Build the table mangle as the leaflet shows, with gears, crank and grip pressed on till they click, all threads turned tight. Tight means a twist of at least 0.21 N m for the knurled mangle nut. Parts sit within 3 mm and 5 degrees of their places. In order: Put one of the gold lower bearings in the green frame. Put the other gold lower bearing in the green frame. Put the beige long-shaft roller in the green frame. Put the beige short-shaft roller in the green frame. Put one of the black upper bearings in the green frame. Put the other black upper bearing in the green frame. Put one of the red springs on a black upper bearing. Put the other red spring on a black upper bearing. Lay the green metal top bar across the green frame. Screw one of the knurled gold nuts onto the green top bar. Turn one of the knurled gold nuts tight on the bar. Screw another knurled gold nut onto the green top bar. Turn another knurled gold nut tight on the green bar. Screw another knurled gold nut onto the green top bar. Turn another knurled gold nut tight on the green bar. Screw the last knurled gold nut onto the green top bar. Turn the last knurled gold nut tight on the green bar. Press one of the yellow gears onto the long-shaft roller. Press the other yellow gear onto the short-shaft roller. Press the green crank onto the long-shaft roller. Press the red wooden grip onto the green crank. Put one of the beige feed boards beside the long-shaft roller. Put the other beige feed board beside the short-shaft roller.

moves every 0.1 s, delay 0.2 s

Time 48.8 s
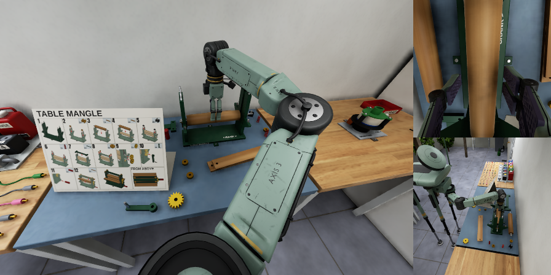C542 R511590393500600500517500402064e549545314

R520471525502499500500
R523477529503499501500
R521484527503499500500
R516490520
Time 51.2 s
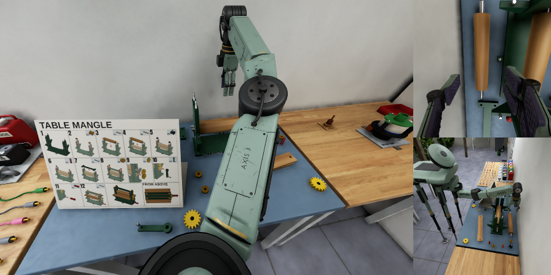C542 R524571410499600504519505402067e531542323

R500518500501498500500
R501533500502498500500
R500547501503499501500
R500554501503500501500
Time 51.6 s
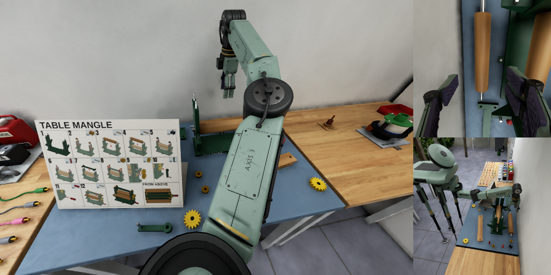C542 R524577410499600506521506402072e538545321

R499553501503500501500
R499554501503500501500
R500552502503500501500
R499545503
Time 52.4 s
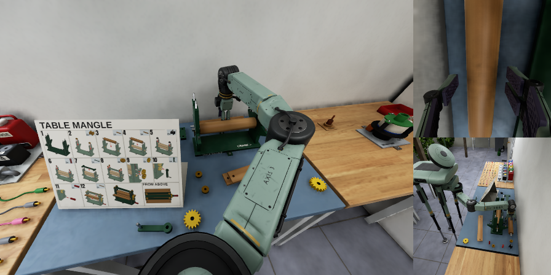C542 R523619411498599512521513403072e552563318

R500501500500502500460
R500500500500501500460
R500500500500500500460
R500500500500500500460
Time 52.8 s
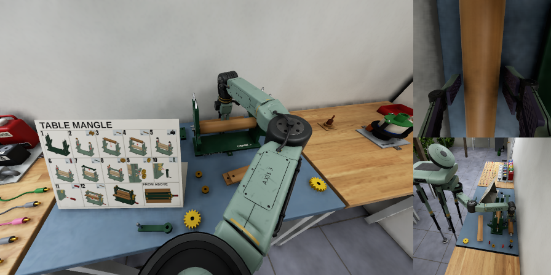C542 R523621412498599512519513403056e552564318

R500500500500500500490
R500500500500500500490
R500500500500500500490
hold
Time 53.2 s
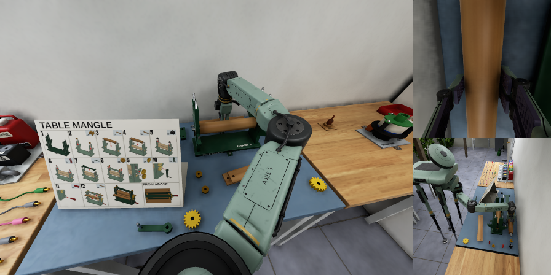C542 R523621412498599513519513403049e552564318

hold
R500498499
R500496499
R501492499
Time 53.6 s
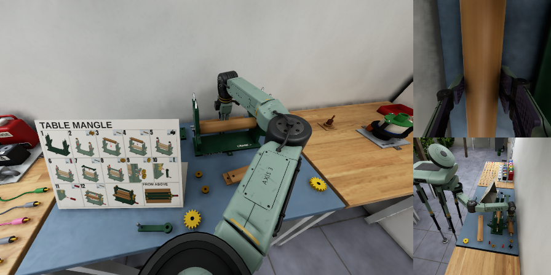C542 R523621412498599512519513403049e552564318

R501486499
R502479499
R505472500
R511464503501500501500
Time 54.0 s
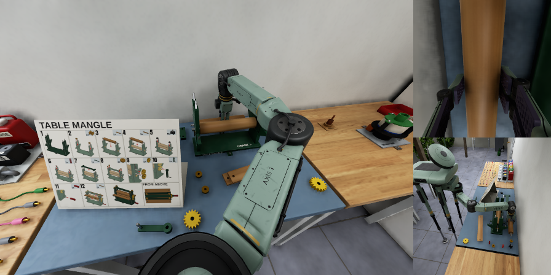C542 R524617411498599512519512403049e552561317

R515460504
R519455505501500500500
R520453505501500500500
R518458500501498500500
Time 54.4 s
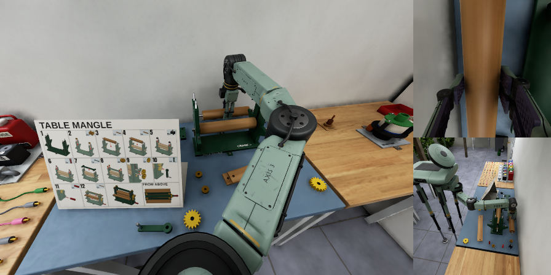C542 R530600413497599513519513403049e549555317

R515465494501495499500
R510475487501490498500
R506483483501487498500
R503489483500484498500
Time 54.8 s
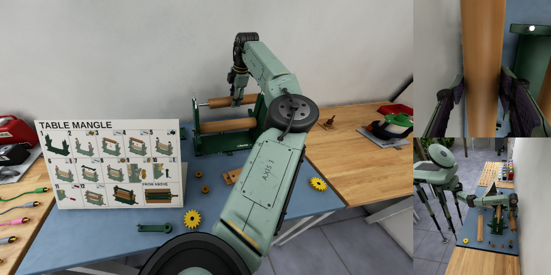C542 R536586411497599514528514405049e549549315

R502492483500482497500
R501493484500481497500
R501493484500482498500
R501493485499482498500
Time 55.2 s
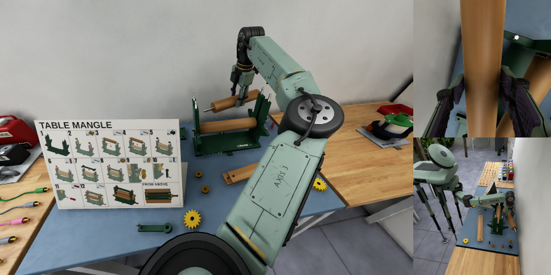C542 R537583403497599514553513416049e555547309

R501492484499482498500
R501492484500482498500
R501493484500482498500
R502494484499482498500
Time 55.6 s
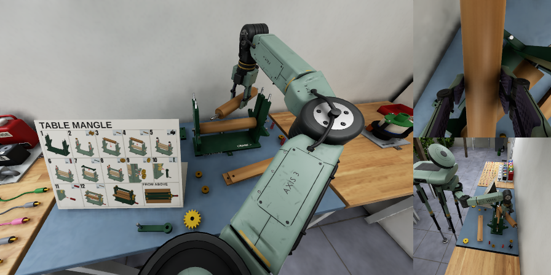C542 R538581397497599512575511435049e559546304

R502496484499481497500
R503497484500481497500
R504498485500482498500
R504500485499482499500
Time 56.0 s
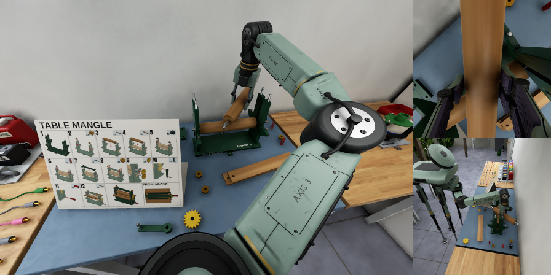C542 R539580390498599511591507460049e563545300

R504501485499482498500
R504501484499482498500
R505500484499482498500
R505500485500482498500
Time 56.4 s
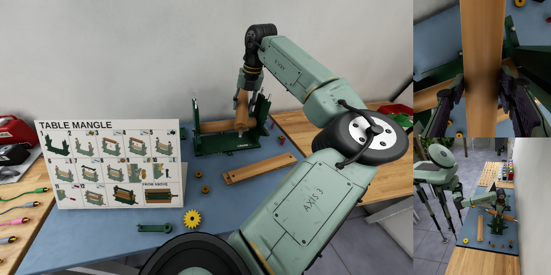C542 R541581383498600509599504487049e567547295

R505501484500481498500
R504501484499482498500
R504501484499482499500
R504501485499482499500
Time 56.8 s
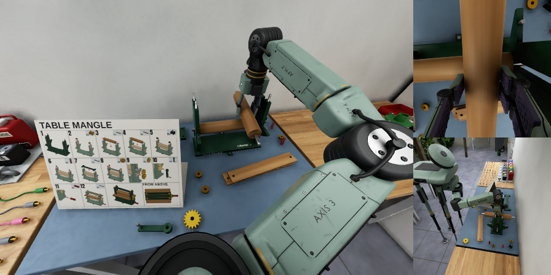C542 R543582376498600508599500516049e571549290

R504500485499482498500
R501497487499482498500
R499495490499482499500
R496492494499481499500
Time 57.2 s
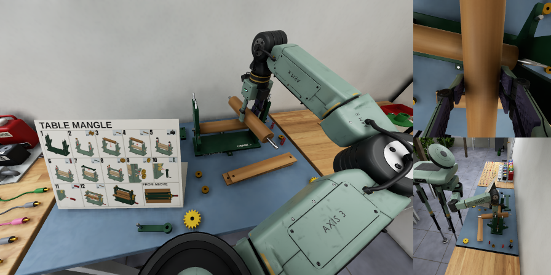C542 R544583370499600507590498543049e574551285

R493489496499481499500e496489499
R490486498499482498500e493485502
R490485499499483498500e493490505
R491487500499484499500e494495506
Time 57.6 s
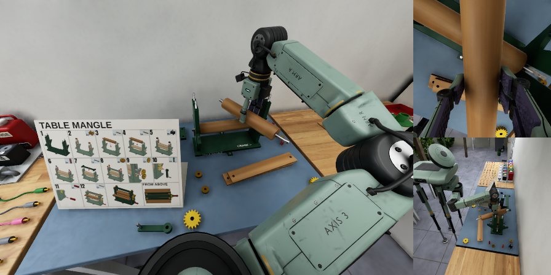C542 R541580368499600505574498567049e573548286

R493489500499487500500e496497505
R495492499500491500500e497498504
R497494499500495500500e498498502
R499496500500498500500
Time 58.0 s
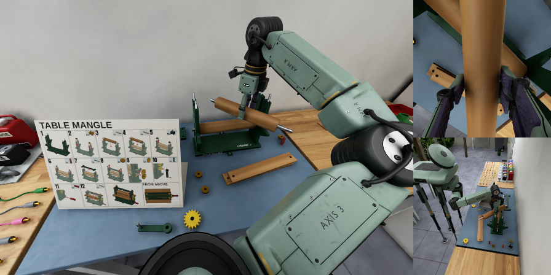C542 R538576368499600503559498581049e571546288

R499497500
hold
hold
hold
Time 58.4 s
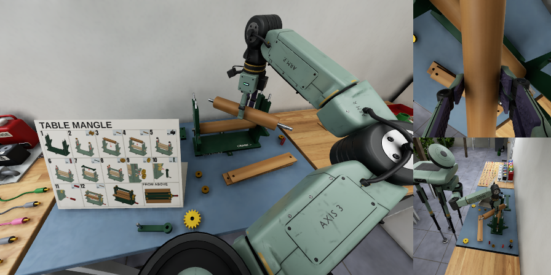C542 R538575368499600503557498582049e571546288

hold
hold
R500497499
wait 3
R500498499 B500502500
B500510500
B499519500
B499526500
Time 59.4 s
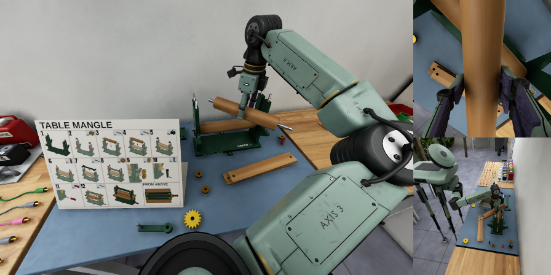C542 R537575368499600503557498582049e571546288

B500526500
B500520500
B500510500
hold
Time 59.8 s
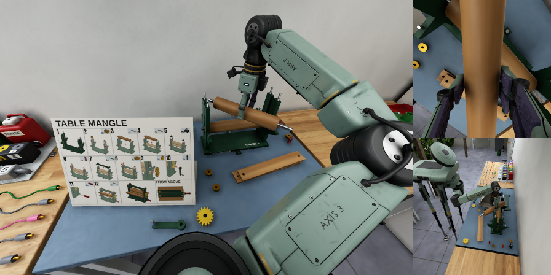C542 R538575368499600503557498582049e572546288

hold
hold
hold
hold
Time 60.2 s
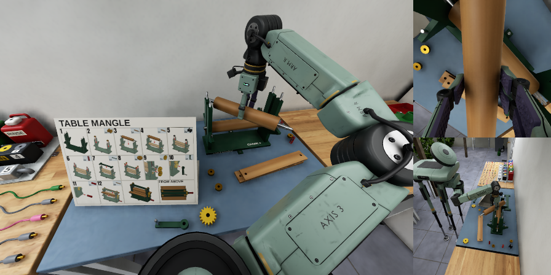C542 R538575368499600503557498582049e571546288

hold
R501493502502500500500
R501487505503499500500
R503479509505496500500
R503473512507494499500
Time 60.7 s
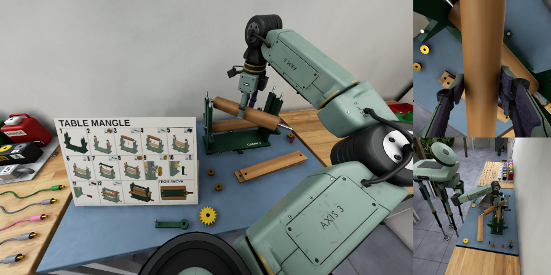C542 R538574368499600505557497582049e571545288

R504470513508490498500
R503470513506486498500
R502472511504484498500
R501474509503483497500
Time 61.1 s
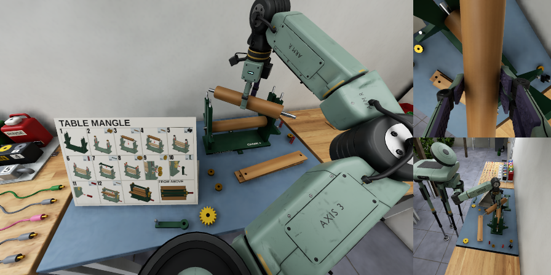C542 R539563374499599514546488588049e568542290

R497476506502482496500
R494478505500482496500
R492484505498483497500
R492490506497483497500
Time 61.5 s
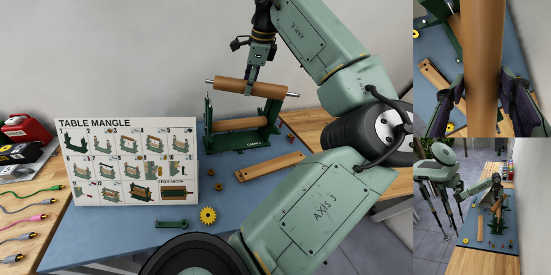C542 R539553378499599517520483597049e563538294

R495502505495483497500
R499512504494485498500
R503520502493489499500
R504523499493492499500
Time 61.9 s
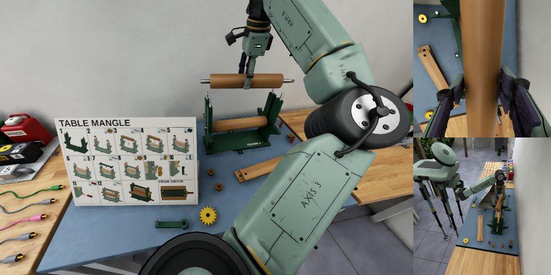C542 R536552380500599511493489599049e559538300

R503518498495496499500
R502512498496499500500
R501504499e499500501
Re499497499
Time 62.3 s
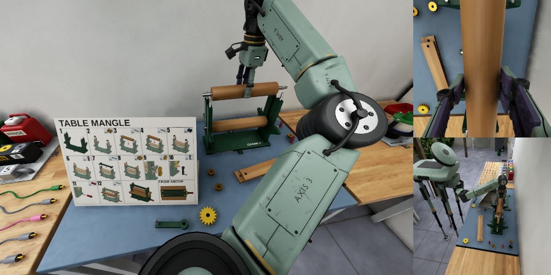C542 R538561380500600501483499598049e559542302

R500497499
hold
hold
R500499500
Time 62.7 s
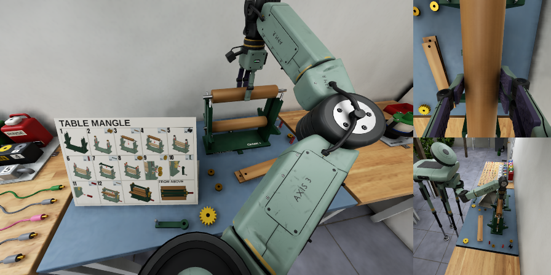C542 R538563380500600500483500599049e559542302

R500502499500499500500
R501507499
R501511499
R500517499
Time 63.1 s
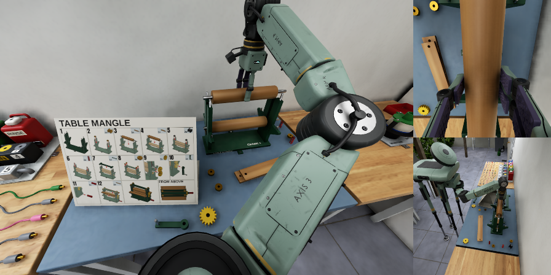C542 R538564380500600500482500598049e560543301

R499522499
R500528500e508505493
R500532500e508503491
R500527499e508507494
